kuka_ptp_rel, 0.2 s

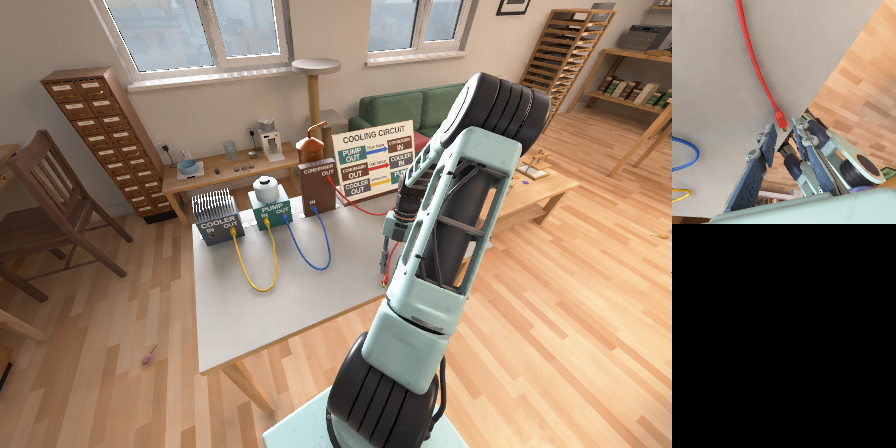R joints 64 42 20 104 -13 54 -163, 307 -301 58, -18 25 -95, -82 -58 0, 29. Torso joints 363. Base. Camera -9 92 704, 62 -38 -69, -52 -85 0

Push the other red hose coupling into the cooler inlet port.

PTP_REL {A1 0.71, A2 0.87, A3 1.00, A4 -0.15, A5 -1.33, A6 -0.27, A7 0.29}
